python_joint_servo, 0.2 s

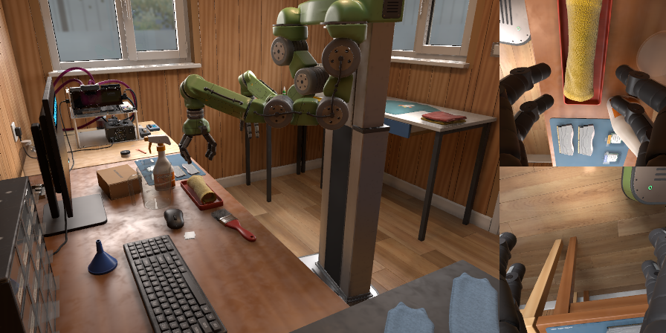R joints 72 -51 86 77 122 145 -40, 173 -474 114, 0 0 -100, 0 100 0, 126, tips 18 -74 147, 18 74 147, -18 74 147, -18 -74 147. L joints -31 5 71 34 125 142 -15, 497 -57 157, 0 -1 -100, 99 15 0, 64, tips 19 40 147, 18 -40 147, -18 -40 147, -18 40 147. Torso joints 675. Base. Camera 688 1209 597, -27 -89 -35, -95 30 -2
right.servo_j([1.250, -0.895, 1.495, 1.347, 2.127, 2.539, -0.694])
right.gripper.move(0.126)
right.move_thumb(0.018, -0.074, 0.147)
right.move_index(0.018, 0.074, 0.147)
right.move_middle(-0.018, 0.074, 0.147)
right.move_ring(-0.018, -0.074, 0.147)
left.servo_j([-0.545, 0.091, 1.240, 0.589, 2.186, 2.473, -0.265])
left.gripper.move(0.064)
left.move_thumb(0.019, 0.040, 0.147)
left.move_index(0.018, -0.040, 0.147)
left.move_middle(-0.018, -0.040, 0.147)
left.move_ring(-0.018, 0.040, 0.147)
torso.move(0.675)
base.move(0.000, 0.000, 0.000)

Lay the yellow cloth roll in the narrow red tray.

finish()
